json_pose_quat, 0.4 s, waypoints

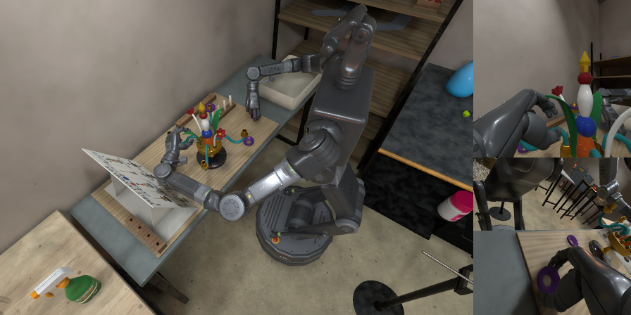R 370 -219 879, 0 0 -100, -39 92 0, 49, tips 15 13 124, 24 77 125, 7 77 126, -10 40 59, -21 39 53. L 537 171 1055, -18 -85 -49, -62 49 -62, 26, tips 15 -26 124, 24 -67 125, 7 -68 125, -10 -40 66, -21 -39 60. Base. Camera 37 752 1876, 26 -54 -80, -92 -38 -4
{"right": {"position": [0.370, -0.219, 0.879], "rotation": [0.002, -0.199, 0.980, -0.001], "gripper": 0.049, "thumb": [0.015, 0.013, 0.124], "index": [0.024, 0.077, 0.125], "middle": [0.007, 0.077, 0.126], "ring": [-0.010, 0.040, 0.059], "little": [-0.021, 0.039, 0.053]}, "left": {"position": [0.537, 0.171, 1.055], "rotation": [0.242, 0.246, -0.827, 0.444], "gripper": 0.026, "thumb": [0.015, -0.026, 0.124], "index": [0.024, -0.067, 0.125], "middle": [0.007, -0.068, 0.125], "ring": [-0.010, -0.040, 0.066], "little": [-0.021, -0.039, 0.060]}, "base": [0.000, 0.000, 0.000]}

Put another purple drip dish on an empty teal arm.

{"right": {"position": [0.369, -0.219, 0.885], "rotation": [-0.001, -0.198, 0.980, 0.002], "gripper": 0.035, "thumb": [0.016, 0.026, 0.123], "index": [0.023, 0.070, 0.125], "middle": [0.006, 0.071, 0.124], "ring": [-0.010, 0.041, 0.056], "little": [-0.021, 0.040, 0.052]}, "left": {"gripper": 0.027, "thumb": [0.015, -0.026, 0.125], "little": [-0.021, -0.039, 0.059]}, "base": [-0.001, 0.000, 0.000]}
